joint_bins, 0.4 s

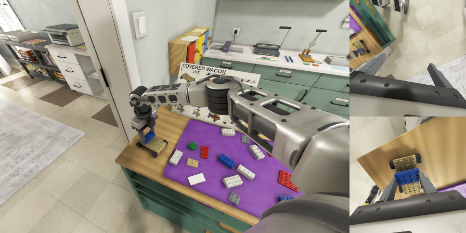R joints 77 13 -99 56 -94 73 13, 546 -87 75, 0 0 -100, 53 -85 0, 56. L joints 132 63 -102 109 -63 108 -132, 359 291 422, 0 0 -100, 0 100 0, 110. Torso joints 460. Base. Head -24 42. Camera 116 -34 560, 68 -30 -67, -41 -91 0

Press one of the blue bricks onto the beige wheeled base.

127 127 127 127 127 126 127 107 128 128 128 128 128 128 128 255 128 128 128 128 128 128
